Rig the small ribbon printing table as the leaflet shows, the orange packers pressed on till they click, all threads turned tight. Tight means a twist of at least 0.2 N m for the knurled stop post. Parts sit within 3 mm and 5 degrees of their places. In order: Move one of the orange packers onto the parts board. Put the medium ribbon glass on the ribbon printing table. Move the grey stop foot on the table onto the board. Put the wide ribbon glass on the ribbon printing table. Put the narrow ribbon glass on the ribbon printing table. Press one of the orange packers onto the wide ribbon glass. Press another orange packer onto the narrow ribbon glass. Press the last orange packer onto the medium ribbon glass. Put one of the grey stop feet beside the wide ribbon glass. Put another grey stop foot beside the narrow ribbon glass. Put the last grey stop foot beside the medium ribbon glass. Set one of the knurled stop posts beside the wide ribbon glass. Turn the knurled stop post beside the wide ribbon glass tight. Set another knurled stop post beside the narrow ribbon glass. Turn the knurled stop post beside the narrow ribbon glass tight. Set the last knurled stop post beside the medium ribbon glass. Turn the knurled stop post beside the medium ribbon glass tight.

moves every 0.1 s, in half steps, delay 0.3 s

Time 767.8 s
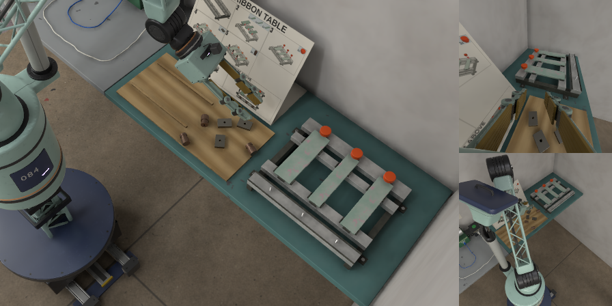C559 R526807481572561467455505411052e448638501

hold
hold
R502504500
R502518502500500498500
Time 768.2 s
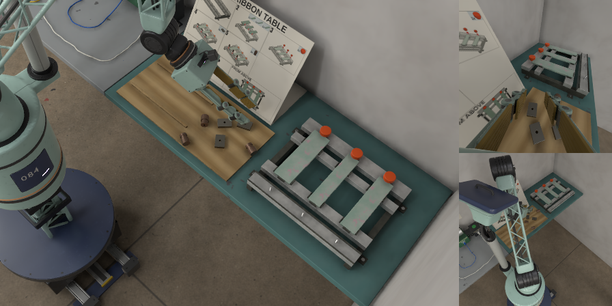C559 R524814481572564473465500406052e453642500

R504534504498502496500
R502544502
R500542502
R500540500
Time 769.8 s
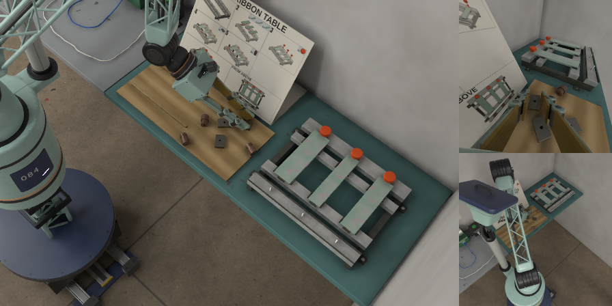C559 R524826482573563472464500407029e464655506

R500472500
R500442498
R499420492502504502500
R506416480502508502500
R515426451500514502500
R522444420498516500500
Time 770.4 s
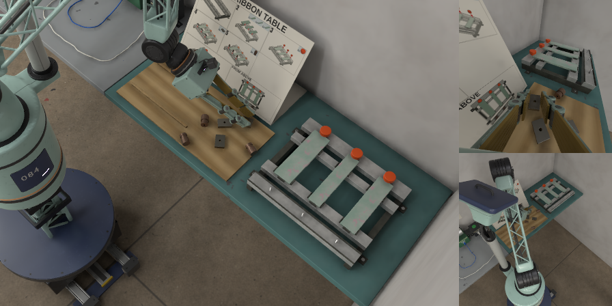C559 R524821482573562472464500407029e459650504

R528472396498518498500
R531488387498520498500
R531496385498520498500
R530500382498522498500
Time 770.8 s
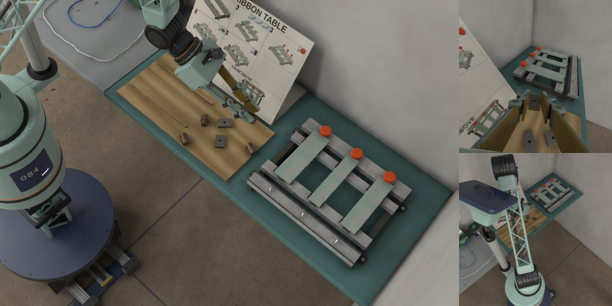C559 R527805472569564467457500410029e448635493

R529500384498520498500
R529502390498518498500
R526504398498516498500
R525508410496514498500
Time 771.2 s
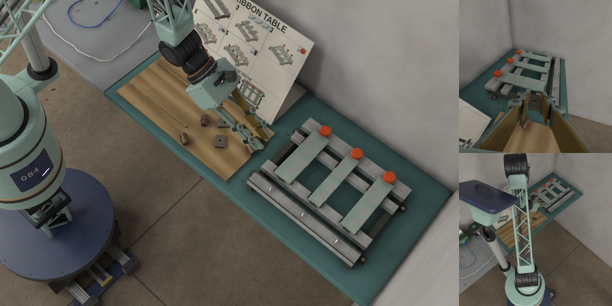C559 R534804447564564457444501417029e451635478

R518522435496510500500
R510530463
R503522486498502498500
R500508498
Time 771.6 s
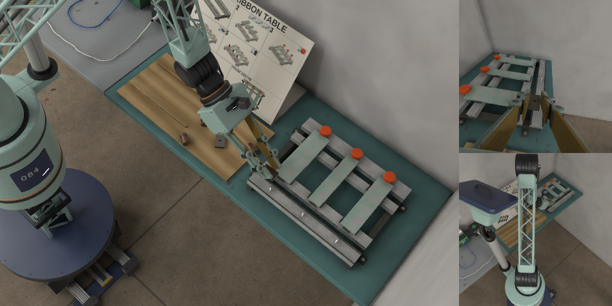C559 R540805425559564450435501424029e456638466

hold
hold
hold
R500500500
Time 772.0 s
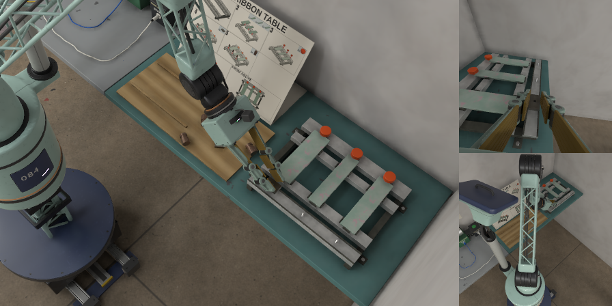C559 R541809420558563448433500425029e460642463

R500502500
R500508500
R500510500
R500512498
R500510500
R500512500
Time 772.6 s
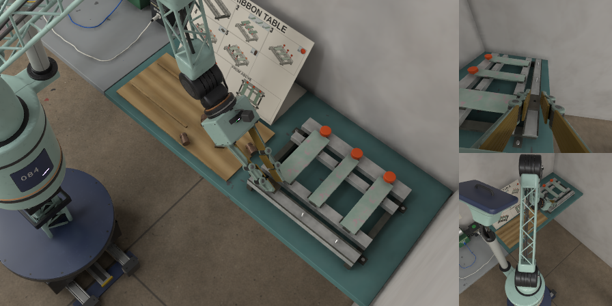C559 R541810420558563448433500425029e461643463

R500510500
R500510500
R500510500
R500512500
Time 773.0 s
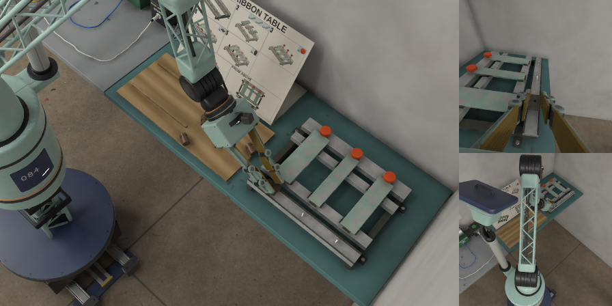C559 R541812420558563448433500425029e463645463

R500512500
R500512500
R500508500
hold
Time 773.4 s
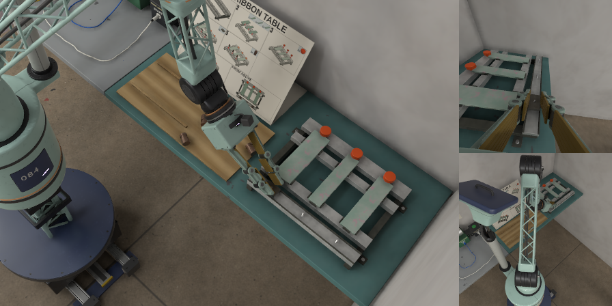C559 R541814420558563448433500425029e465647463

hold
R500502500500500502513
hold
hold
hold
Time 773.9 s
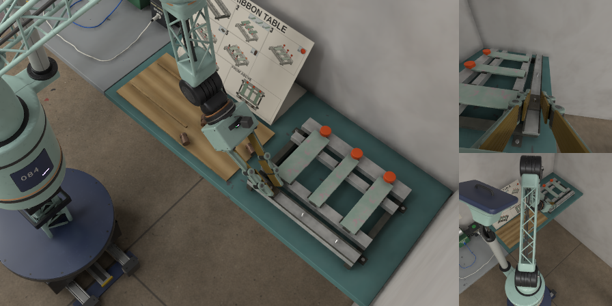C559 R541816420558563448433500425029e466648463

hold
hold
hold
hold
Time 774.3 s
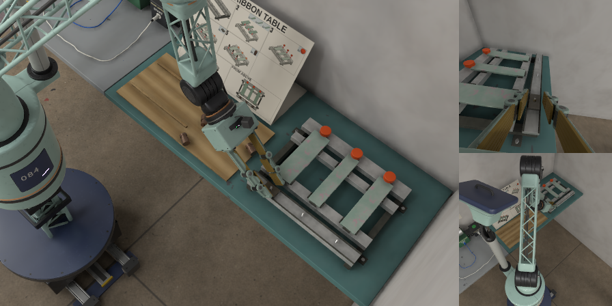C559 R541816420558563448433500425042e466648463

R497474506500502498511
R492452515500506498500
R481454532507524493500
R475476546511544487500
R475492554514558483500
R473496552516564481500
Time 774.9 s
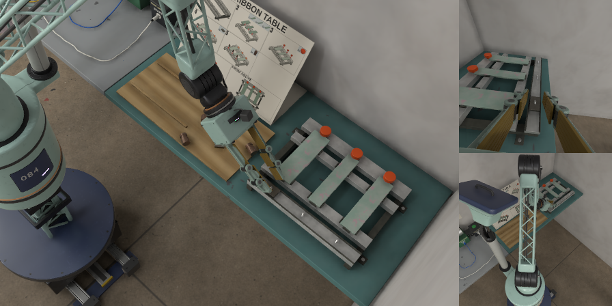C559 R540810423557563447431502428048e462644465

R473500546520566480500
R476502544520566480500
R478502542522570480500
R478504542526572478500
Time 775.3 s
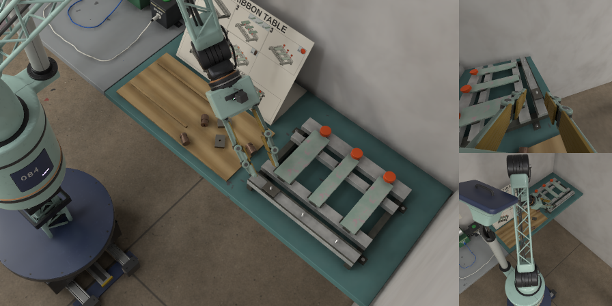C559 R534807433541564435409520463053e459643479

R478502538528574479500
R478502536530574481500
R482504536532572485500
R483502532531572487500
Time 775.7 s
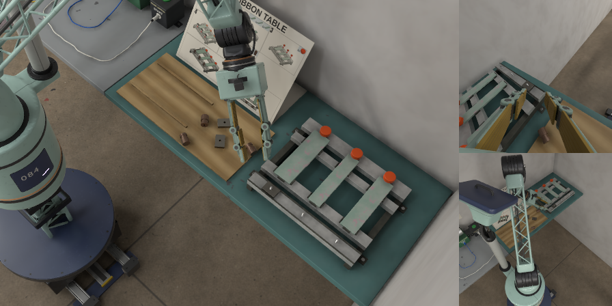C559 R529807442518570431409538516053e459644487

R483502530533572487500
R483502532533570489500
R483500530533568493500
R485502531535568495500
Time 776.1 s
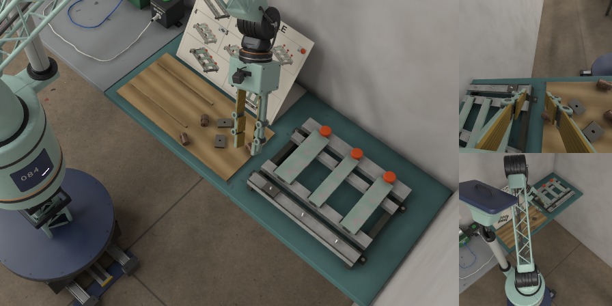C559 R525808450494583445436540566053e460644483

R485504531536570498500
R483502530536570500500
R485502531534568503500
R485500529534564505500
